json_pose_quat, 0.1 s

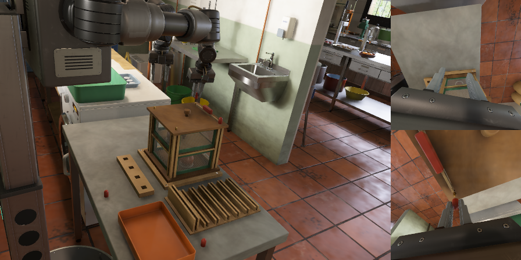R 619 66 286, 6 23 -97, -97 25 0, 15. L 536 255 305, 0 0 -100, 91 -41 0, 50. Base. Camera -183 -975 762, 56 70 -45, 81 -57 12
{"right": {"position": [0.619, 0.066, 0.286], "rotation": [0.097, -0.608, 0.785, 0.073], "gripper": 0.015}, "left": {"position": [0.536, 0.255, 0.305], "rotation": [0.001, 0.839, 0.544, 0.001], "gripper": 0.050}, "base": [0.000, 0.000, 0.000]}

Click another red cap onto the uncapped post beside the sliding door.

{"right": {"position": [0.620, 0.064, 0.283], "rotation": [0.098, -0.608, 0.785, 0.073], "gripper": 0.000}, "left": {"position": [0.535, 0.254, 0.305]}}
